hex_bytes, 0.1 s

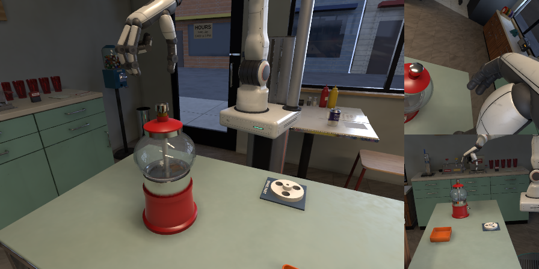R -138 56 647, 0 100 1, -80 0 -60, 88, tips 22 13 177, 34 122 178, 9 123 177, -14 57 93, -30 56 84. Base. Camera 450, 0 38 93, 100 1 0

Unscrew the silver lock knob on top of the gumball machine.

9108557D27F07FF867501800800800800800800800800800800800800800800800800800800
